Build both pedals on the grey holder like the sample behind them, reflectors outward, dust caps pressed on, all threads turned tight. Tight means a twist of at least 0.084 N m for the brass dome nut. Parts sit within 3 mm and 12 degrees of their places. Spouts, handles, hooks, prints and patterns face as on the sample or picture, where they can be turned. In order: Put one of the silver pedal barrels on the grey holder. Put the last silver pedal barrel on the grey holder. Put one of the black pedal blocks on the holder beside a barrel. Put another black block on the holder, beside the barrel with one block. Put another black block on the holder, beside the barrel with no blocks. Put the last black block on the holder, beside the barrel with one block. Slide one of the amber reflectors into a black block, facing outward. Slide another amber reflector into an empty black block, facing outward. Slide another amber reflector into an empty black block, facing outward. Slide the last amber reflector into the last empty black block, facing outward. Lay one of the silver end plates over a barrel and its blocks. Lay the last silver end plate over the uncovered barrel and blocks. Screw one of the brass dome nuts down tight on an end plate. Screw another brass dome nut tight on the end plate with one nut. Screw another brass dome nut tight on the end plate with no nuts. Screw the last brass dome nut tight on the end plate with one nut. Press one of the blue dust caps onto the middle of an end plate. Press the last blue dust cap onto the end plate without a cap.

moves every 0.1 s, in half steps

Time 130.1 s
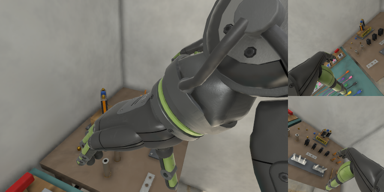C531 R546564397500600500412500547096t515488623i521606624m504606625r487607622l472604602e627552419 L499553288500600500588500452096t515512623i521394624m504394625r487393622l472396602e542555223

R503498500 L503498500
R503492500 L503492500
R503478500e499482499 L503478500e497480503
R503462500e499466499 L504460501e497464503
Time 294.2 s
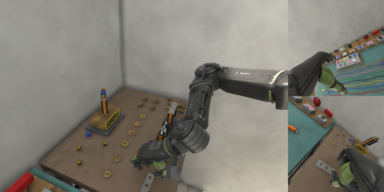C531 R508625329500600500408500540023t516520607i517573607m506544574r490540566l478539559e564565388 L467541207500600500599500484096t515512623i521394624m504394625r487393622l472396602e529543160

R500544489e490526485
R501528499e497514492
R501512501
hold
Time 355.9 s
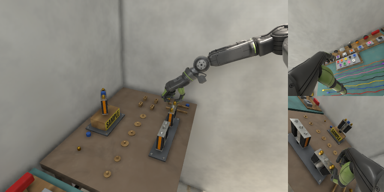C531 R538610413500600499400500503010t517529606i518565608m506544574r490540566l478540559e629529396 L467540208500600500599500484096t515512623i521394624m504394625r487393622l472396602e528543160

R504496449
R520498450
R526496475t508501499
R530496515
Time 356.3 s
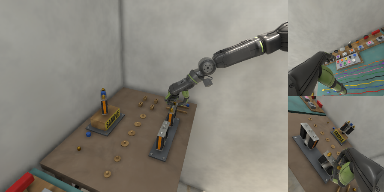C531 R542609406500600500400500503010t518529606i518565608m506544574r490540566l478540559e631525395 L467541207500600500599500484096t515512623i521394624m504394625r487393622l472396602e529543160

R517498541t501500500
R501500548t499500500
R486500544
R472500512
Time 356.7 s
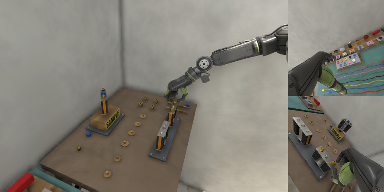C531 R542610414500600499400500503010t518529606i518565608m506544574r490540566l478540559e631528395 L467541207500600500599500484096t515512623i521394624m504394625r487393622l472396602e528543160

R473498480
R483496457
R503496448
R518496449t506500500
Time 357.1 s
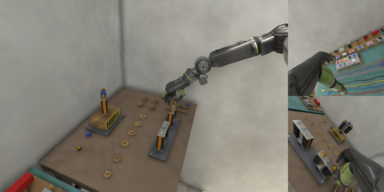C531 R539610410499600501400499503009t506530606i518565608m506544574r490540566l478540559e629527396 L467540209500600500599500484096t515512623i521394624m504394625r487393622l472396602e528543160

R532496469t512499500
R533494503t509500499
R519498535t502500500
R500500550t499500500
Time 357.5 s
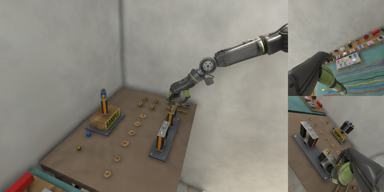C531 R543609408499600499400500502010t519529606i518564607m506544574r490540566l478540559e632526394 L467541206500600500599500484096t515512623i521394624m504394625r487393622l472396602e529543160

R482500549
R473498543i499503502
R473502499i499502501
R483500462
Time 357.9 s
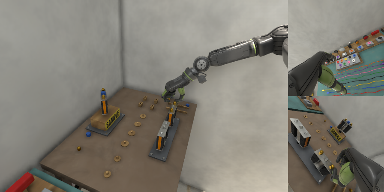C531 R538610413500600500400500503010t516529606i518565608m506544574r490540566l478540559e629529396 L467540209500600500599500484096t515512623i521394624m504394625r487393622l472396602e528543160

R506496448
R518494446499498501500
R516496460499486499500t508500500
R507498496501474499500t504500500
